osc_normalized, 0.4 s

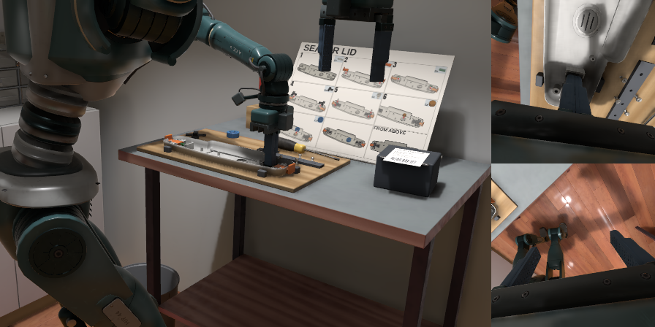R 347 -332 289, 0 0 -100, 0 -100 0, 110. L 431 -5 38, 0 0 -100, 91 41 0, 0. Base. Camera -222 -956 384, 50 81 -30, 86 -51 4

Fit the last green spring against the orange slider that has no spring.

[0.000, 0.000, 0.000, 0.000, 0.000, 0.000, -1.00, 0.001, 0.005, 0.088, 0.000, 0.000, 0.000, 0.92, 0.000, 0.000, 0.000]
